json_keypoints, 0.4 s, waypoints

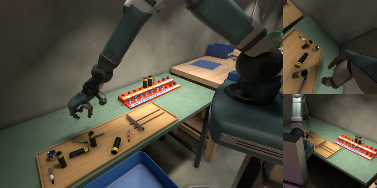R 633 225 153, 16 -20 -97, 77 64 0, 19, tips 15 23 124, 15 71 126, 7 44 74. Base. Camera 147 557 554, 44 -75 -49, -87 -49 -3
{"arm": {"points": [613.4, 248.5, 269.1, 617.6, 212.4, 153.1, 647.6, 237.6, 152.9], "thumb": [15.1, 23.0, 124.4], "index": [15.3, 70.6, 125.6], "middle": [6.5, 43.8, 73.9]}, "base": [0.0, 0.0, 0.000]}

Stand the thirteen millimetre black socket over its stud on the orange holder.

{"arm": {"points": [598.8, 387.7, 236.6, 607.1, 355.6, 119.6, 632.0, 385.4, 119.7], "thumb": [15.2, 23.0, 124.4], "index": [15.2, 70.7, 125.6], "middle": [6.5, 43.8, 74.0]}, "base": [0.1, 0.0, 0.001]}
